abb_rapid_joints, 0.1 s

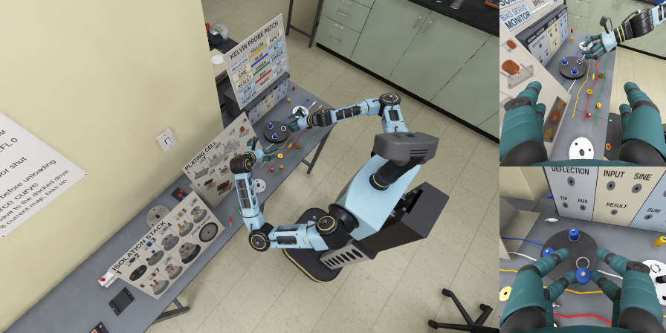R joints 68 66 -86 119 32 -47 151, 565 -211 951, 75 18 -64, 23 -97 0, 37, tips 19 -27 131, 19 27 131, -19 18 130, -19 -17 130. L joints 46 36 -25 101 -88 82 -117, 518 88 1094, 16 -80 -58, -95 -27 12, 112, tips 19 66 131, 19 -66 131, -19 -66 131, -19 66 131. Torso joints 710. Base. Camera 158 556 2067, 31 -33 -89, -74 -67 -1
T_ROB_R: MoveAbsJ [68.3,65.7,-85.6,118.7,31.9,-47.3,151.0], vmax, fine, tool0;
T_ROB_R: g_MoveTo 37.0;
T_ROB_R: Set_thumb [18.6,-26.6,131.3];
T_ROB_R: Set_index [18.6,26.6,131.4];
T_ROB_R: Set_middle [-18.6,17.7,130.4];
T_ROB_R: Set_ring [-18.6,-16.9,129.7];
T_ROB_L: MoveAbsJ [46.5,36.0,-25.3,101.0,-88.1,82.2,-117.4], vmax, fine, tool0;
T_ROB_L: g_MoveTo 111.7;
T_ROB_L: Set_thumb [18.6,66.1,131.0];
T_ROB_L: Set_index [18.6,-66.2,131.0];
T_ROB_L: Set_middle [-18.6,-66.2,131.0];
T_ROB_L: Set_ring [-18.6,66.2,131.0];
Set_torso [709.9];
Set_base [0.0,0.0,0.0];

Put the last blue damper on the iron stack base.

T_ROB_R: MoveAbsJ [67.4,65.3,-85.7,118.4,30.5,-47.4,152.0], vmax, fine, tool0;
T_ROB_R: g_MoveTo 37.2;
T_ROB_R: Set_thumb [18.6,-27.1,131.2];
T_ROB_R: Set_index [18.6,26.8,131.6];
T_ROB_R: Set_middle [-18.6,4.1,125.6];
T_ROB_R: Set_ring [-18.6,-3.4,124.8];
T_ROB_L: MoveAbsJ [46.4,36.1,-25.3,101.0,-88.1,82.1,-117.3], vmax, fine, tool0;
Set_base [0.0,0.1,0.0];
